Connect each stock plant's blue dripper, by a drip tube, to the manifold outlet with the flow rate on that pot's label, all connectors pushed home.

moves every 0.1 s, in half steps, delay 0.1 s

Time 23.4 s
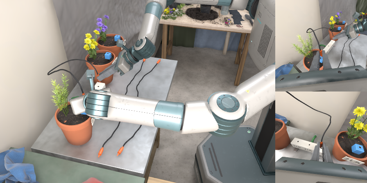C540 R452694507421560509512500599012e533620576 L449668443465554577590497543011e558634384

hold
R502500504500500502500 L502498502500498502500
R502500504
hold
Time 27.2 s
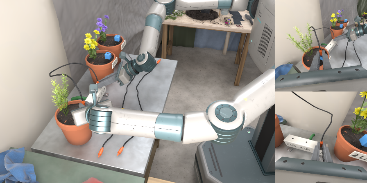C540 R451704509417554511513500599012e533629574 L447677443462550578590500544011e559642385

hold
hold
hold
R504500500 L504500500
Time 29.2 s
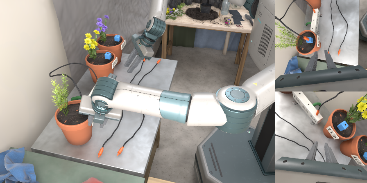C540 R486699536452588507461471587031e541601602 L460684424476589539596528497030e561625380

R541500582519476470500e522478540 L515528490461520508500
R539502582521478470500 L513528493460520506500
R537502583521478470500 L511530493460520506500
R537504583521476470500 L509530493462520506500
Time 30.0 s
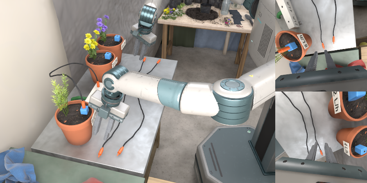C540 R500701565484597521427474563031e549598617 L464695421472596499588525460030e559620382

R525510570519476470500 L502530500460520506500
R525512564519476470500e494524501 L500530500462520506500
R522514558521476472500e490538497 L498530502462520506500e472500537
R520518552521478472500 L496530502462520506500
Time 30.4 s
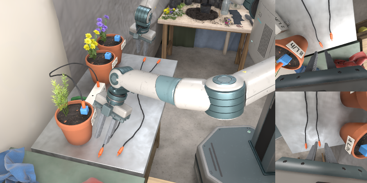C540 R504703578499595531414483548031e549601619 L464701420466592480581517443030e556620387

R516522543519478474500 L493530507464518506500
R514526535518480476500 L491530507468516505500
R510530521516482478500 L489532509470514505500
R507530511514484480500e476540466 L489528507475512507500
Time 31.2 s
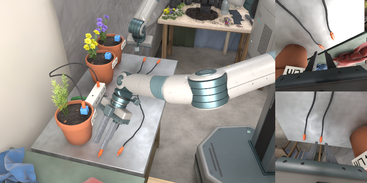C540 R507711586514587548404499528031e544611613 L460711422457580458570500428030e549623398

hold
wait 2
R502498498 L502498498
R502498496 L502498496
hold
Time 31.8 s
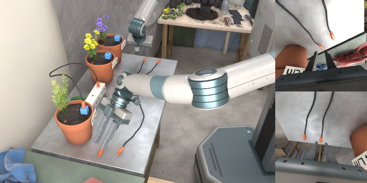C540 R507711586513587548404499528031e544611613 L460711422457580458570500428030e549623398

hold
hold
R506516501500500498500 L504516500500500500505
R508534501 L506532499
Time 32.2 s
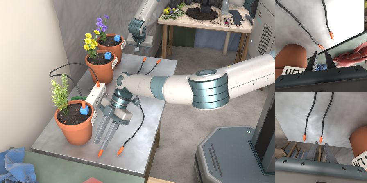C540 R507711586513587548404499528031e544611613 L460711422457580458570500428030e549623398

R508542501 L506542499
R504538502 L502536500
R502526502 L502526500
R502516502 L502514500
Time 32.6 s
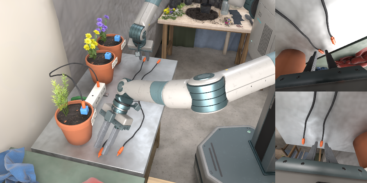C540 R508719586514587548404500528031e543615612 L461718422457580458570500428035e548627399

R502506500
R502504500500498500500
hold
R502504500500500500470 L502500500500500500465
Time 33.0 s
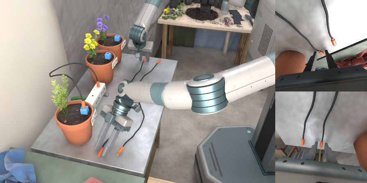C540 R508719586514586548404500528030e542617612 L461719422457580458570500428035e548628399

hold
hold
hold
R502490502498500502500 L500486502502498502500
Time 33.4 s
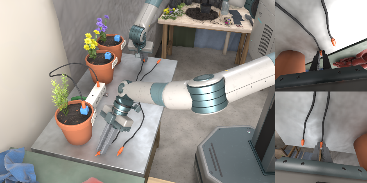C540 R508719586514586548404500528011e542617611 L461719421457580458570500428011e548628399

R500466500497502508500 L500462502507496505500
R498442500495504515500 L505438506513492511500
R496430498494506521500 L513426509520490516500
R492432499493506527500 L520430514526486517500
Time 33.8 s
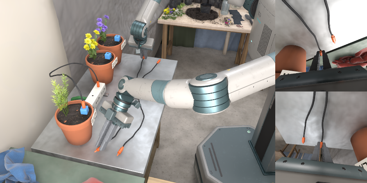C540 R507713586510588546405495530011e544613614 L461713422455580461572507431011e550625397

R484436498489506531500 L522436520530484521500
R480440498487508533500 L525442528534484521500
R478444498487508533500e532466541 L528446533536484520500
R476446499485508534500e532470537 L526450538538484520500
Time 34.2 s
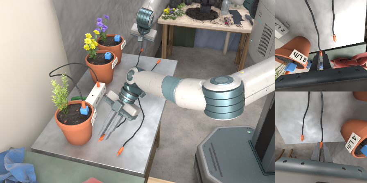C540 R504702585494591540409478535011e550605622 L465701426448580472576529442011e556621387

R476448499485506534500 L525452544538484520500
R474450497483506534500 L521458548538486518500
R472452497483504534500 L518462554540486516500e520506476
R472454499483504534500 L512468557542488516500e514512482
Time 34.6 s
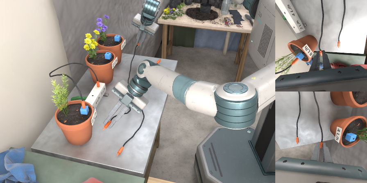C540 R499693585475591532417463541011e556600630 L469693434440579486576550459011e561621380

R470454499481504534500 L508470559542488514500e511516487
R470454497479504532500 L504474562542488514500
R470458497479504532500 L501476564543488512500
R470458497479502532500 L495480565543488510500
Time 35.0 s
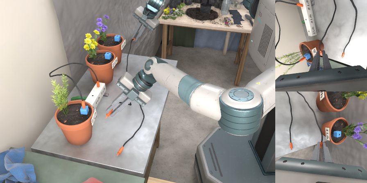C540 R493685585457588522427452548011e563599638 L470688445434575501574565481011e564623377

R470458497477502531500 L489484568545490507500
R470460497475502529500 L485488568545490505500
R470462497473502529500 L479488567545490505500
R471464495473502527500 L477492565545488503500e486536520
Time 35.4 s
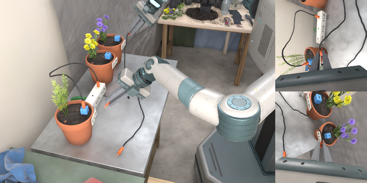C540 R487677584442580511437447557011e570602646 L468686458430570516571570506011e564629377

R471466495472502525500 L473496565544488499500
R472466497470502523500 L470498563544488497500
R474468497468502523500e531524527 L470500561544488495500
R476470497468502521500 L468502562544488493500
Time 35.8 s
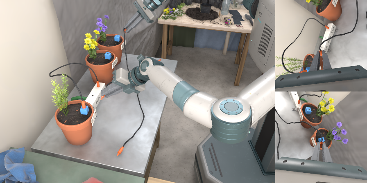C540 R482672583430571498447449567011e576607652 L462685470429564529571564530011e561636380

R477472494466502518500 L468504558541486492500
R477476494465504514500 L468508556541486490500
R477478496463504512500 L469510551541484486500
R479484496463506510500 L469512549539484484500e478530542
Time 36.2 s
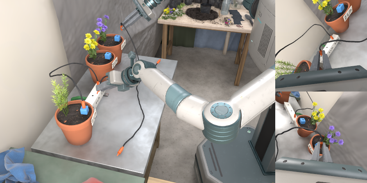C540 R477667583423562485453460578011e582612657 L456686481430559540571549551011e558644387

R483486496463506508500 L473514545536482482500
R485490495464508504500 L474516539534480480500
R488496497464508502500 L477520535534480478500
R490502497466510500500 L479522528532480479500
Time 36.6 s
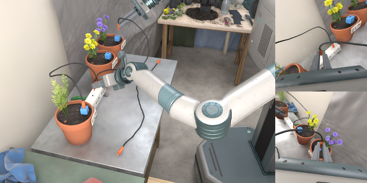C540 R473665582420554475458477588011e586617660 L451690489432558545568526568011e554649394

R492510497470510497500 L484526522528480479500
R494516497475510495500e494514497 L490528517522482482500
R498524496479508496500e491514495 L497532508514486484500
R502522496486506497500e494514497 L500528502509490491500
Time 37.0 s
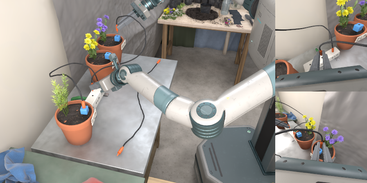C540 R471668582419551471463495593011e587621661 L447695493435559547561505579011e552655400

R504514498 L502512498506494495500
hold
hold
hold
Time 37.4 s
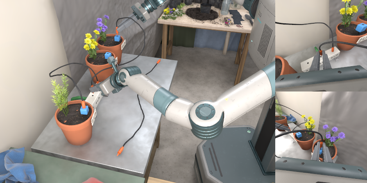C540 R472671582419550470465500594011e587623661 L447698493435560547559500581011e552657402

hold
hold
hold
R502496496
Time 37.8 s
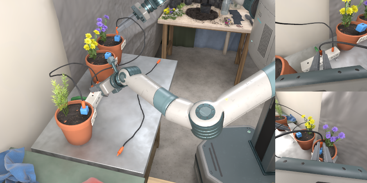C540 R471671582419550470465500594011e587623661 L447698493435560547559500581011e552657402

hold
hold
hold
R500502500 L499502494
R498506502 L497508492
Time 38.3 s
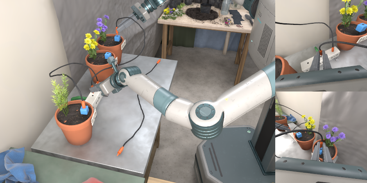C540 R471670582419550470465500594011e587623661 L447698493435560547559500581011e552657402

R498510502 L497514492
R500510500 L500514496
R502514500 L502516498
R502518500500500498500 L504520498498500498500
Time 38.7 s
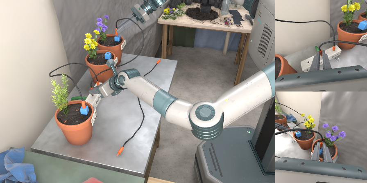C540 R471673582419550470465500594011e586624661 L447701492435560547559500581011e553658402

R502526500502502496500 L504530496498498496500
R502538500501502492500 L503542494495498492500
R500548500501502490500 L505558491495498488500
R500556502501502488500 L505566489493498487500
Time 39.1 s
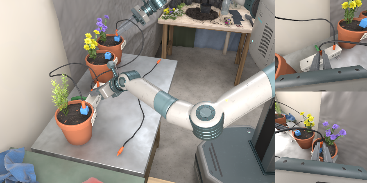C540 R471675583419550470466500594011e586625660 L446703492435560547558500581011e553660403

R500564502503504488500 L505574489492498485500
R500566502 L505574489
R500558502503502486500
R500556502 L505564491
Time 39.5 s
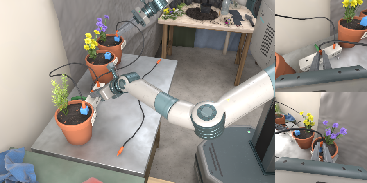C540 R471676583417549471467500594011e585627660 L447705492435560547558499581012e553661404

R500540500503498488500 L503544494493498491500
R500522498503498492500e498488498 L502522496495500494500e498494498
R500510496502496496500e500488500 L502506498498500498500
R502500496502496498500e500488500 L502494500500502500500
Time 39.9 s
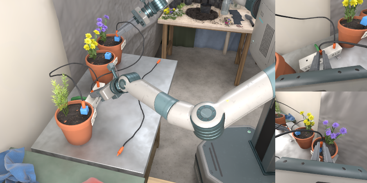C540 R471676583418549471466500594011e585627660 L447705492435560547558500581011e553661404

R501498494 L500490500500502502500
hold
hold
hold
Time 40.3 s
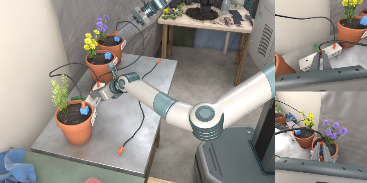C540 R471676583419550470465500594011e586626661 L447705492436560547559500581011e553660403

L502490500
R501498494500500502519 L502490500500500502519
hold
hold
hold
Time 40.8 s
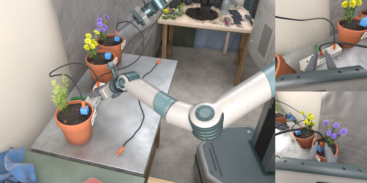C540 R471676582418549470465499594030e586626661 L446703492435560547559500581030e553659402

R504496502 L506500497
R523490508502498498500 L519492486498502500500
R541486512504496496500 L536486474494504499500
R554486513509494489500 L546482461486510497500
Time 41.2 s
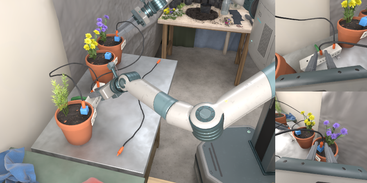C540 R472676583419550470465499594030e587626661 L447704492435560547559501581030e553659401

R557492510516492482500 L550484457479516494500
R557500506522490478500 L547486451471520493500
R557508504523488473500e497456494 L545490447467524491500
R556514500523486471500 L543492445465526490500
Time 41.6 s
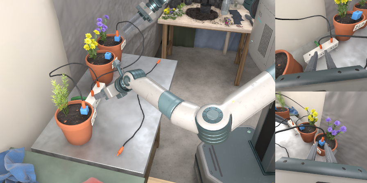C540 R482674585425559471461495592030e592621664 L456701484441567544566509575030e556653394

R556514498525486471500 L542494441463526490500e498442482
R556518496525486471500 L542494441463526490500
R556520494525486471500 L540494438463526490500
R555524492525486471500 L537498434463526490500
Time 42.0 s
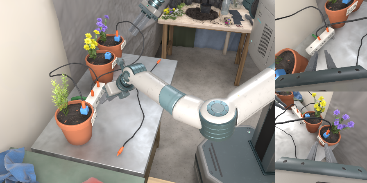C540 R491677585439575476451489587030e591613662 L463699474451579536578521560030e556643389

R554524492527486471500 L533496434463526490500
R551526491527488471500 L531496432463526490500
R551528491525488471500 L531498432463526490500
R549528491525488471500 L529500433463526490500
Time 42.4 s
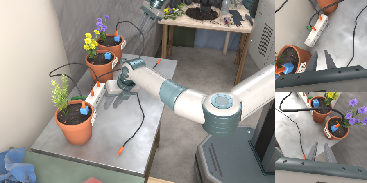C540 R501682584456588485442485580030e585609659 L469699462461589524587527540030e556635387

R549530491525486471500 L529500433463526490500
R547532489525486471500 L525500433463524490500
R547532489525488471500 L523502433463524492500
R545532489525488471500e442480448 L521504435463526492500
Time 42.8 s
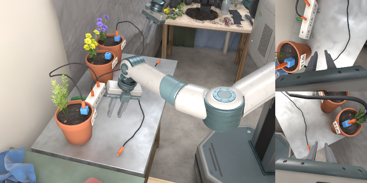C540 R510688582473596496433484572030e577605652 L474699450469595508594529518030e556630386

R543532491525488471500 L521504435463526490500
R539532492525486471500 L520506438463526490500
R539534492525486471500 L516508442463524490500
R538534494525486473500 L515510446463526492500
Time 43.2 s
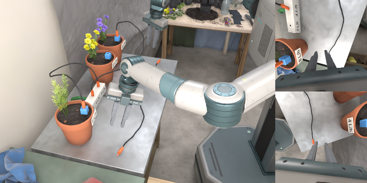C540 R517694581491599510424486564030e567602643 L477700438474596490597525496030e556626386

R534534494525486473500 L515512448463526492500
R532534497525486473500 L513514452463526492500
R528534497525488471500 L510516457463524490500
R524534498523488473500 L506520465465522492500e483494528
